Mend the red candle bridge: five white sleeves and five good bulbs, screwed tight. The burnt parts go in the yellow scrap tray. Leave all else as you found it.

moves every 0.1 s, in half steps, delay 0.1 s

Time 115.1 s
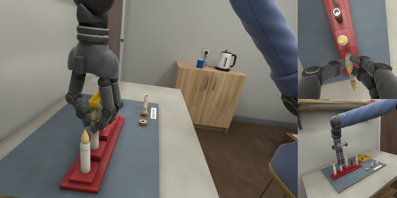C522 R475559340500600499585500448006t500485676i515515678m485514678e562458414

R504494500502602499500
R506496499502588499500t500507497i500494498m500495498e476530511
R504496500500556500500t500502500i500499500m500499500e491512501
R503494498500512500500t500499500i500501500m500501500
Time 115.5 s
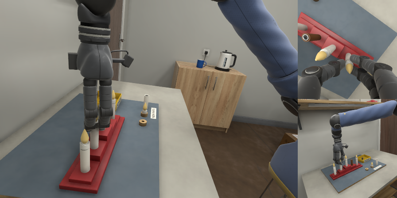C522 R475559341500600500536500407007t500485676i515515678m485514678e558462417

R501494497500454500500t500498500i500502500m500502500e511484480
R500498496500414500500t500497499i500503499m500503499
R501498495500398500500t500495499i500504499m500506499
R500498496500392500500t500495500i500504500m500506500e523474468
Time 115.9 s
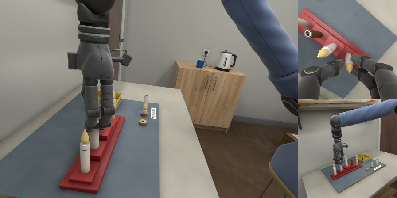C522 R475558340500600500566500425013t500482676i515518678m485517678e562457413

R500498496501392502500i500502500m500504500
R501498495499392503500
R501498495498392501500
R501498495500390500500t500502500i500498500m500498500e528474465
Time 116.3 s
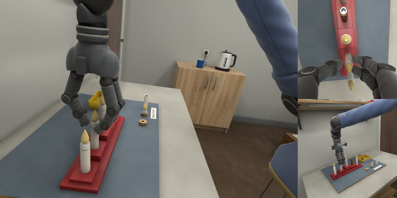C522 R474558340500600500600500498020t500478676i515521678m485521678e568451406

R503498494500386500500i500499500m500499500
R506496494498390501500t500501500
R503498498498426501500t500502500i500499500m500499500
R503498501t500500501
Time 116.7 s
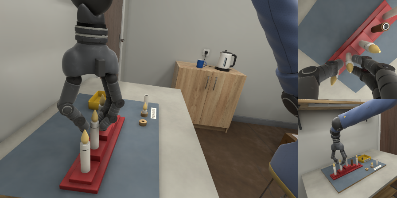C522 R475558339500600500569500572018t500479676i515520678m485520678e575445399

R502498499498496501500t500502500
Rt500499500
R502496496t500503500i500498501m500498501
Rt500505500i500496500m500496500
